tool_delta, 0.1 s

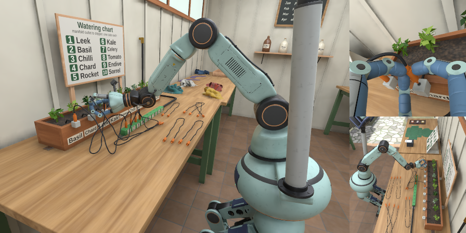R -355 265 788, -98 17 -14, 8 85 52, 7, tips 0 -10 131, 11 8 133, -10 -1 132. Base. Camera 418, 2 35 94, 100 -6 0

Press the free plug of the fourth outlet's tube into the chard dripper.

R497504503499499500493t500507496i485490489m513499492
